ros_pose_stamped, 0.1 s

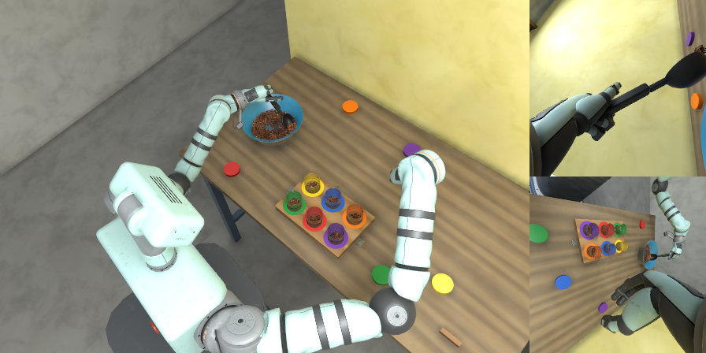R 616 -215 328, 61 -20 -77, -23 88 -41, 26, tips 13 20 104, 17 59 105, 4 59 105. L 639 381 215, 84 22 -49, -51 61 -61, 0, tips 55 -80 66, 19 -34 51, 4 -35 46. Base. Camera 58 -500 1292, 26 49 -83, 76 -63 -13
right_pose: {position: {x: 0.6163, y: -0.2150, z: 0.3284}, orientation: {x: -0.179, y: 0.922, z: -0.166, w: 0.299}}
right_gripper: {position: 0.0264}
right_thumb: {thumb_x: 0.0126, thumb_y: 0.0200, thumb_z: 0.1042}
right_index: {index_x: 0.0173, index_y: 0.0589, index_z: 0.1052}
right_middle: {middle_x: 0.0039, middle_y: 0.0591, middle_z: 0.1048}
left_pose: {position: {x: 0.6392, y: 0.3814, z: 0.2145}, orientation: {x: -0.422, y: 0.753, z: -0.129, w: 0.488}}
left_gripper: {position: 0.0000}
left_thumb: {thumb_x: 0.0553, thumb_y: -0.0804, thumb_z: 0.0664}
left_index: {index_x: 0.0189, index_y: -0.0339, index_z: 0.0507}
left_middle: {middle_x: 0.0043, middle_y: -0.0353, middle_z: 0.0460}
base: {forward: 0.0000, left: 0.0000, turn_left: 0.000}

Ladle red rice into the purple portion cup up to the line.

right_pose: {position: {x: 0.6164, y: -0.2153, z: 0.3282}, orientation: {x: -0.179, y: 0.922, z: -0.166, w: 0.299}}
right_gripper: {position: 0.0260}
right_thumb: {thumb_x: 0.0122, thumb_y: 0.0201, thumb_z: 0.1046}
right_middle: {middle_x: 0.0039, middle_y: 0.0589, middle_z: 0.1048}
left_pose: {position: {x: 0.6386, y: 0.3204, z: 0.2069}, orientation: {x: -0.346, y: 0.788, z: -0.220, w: 0.459}}
left_thumb: {thumb_x: 0.0543, thumb_y: -0.0803, thumb_z: 0.0674}
left_index: {index_x: 0.0195, index_y: -0.0357, index_z: 0.0477}
left_middle: {middle_x: 0.0044, middle_y: -0.0392, middle_z: 0.0441}
base: {forward: 0.0001, left: 0.0001, turn_left: 0.000}
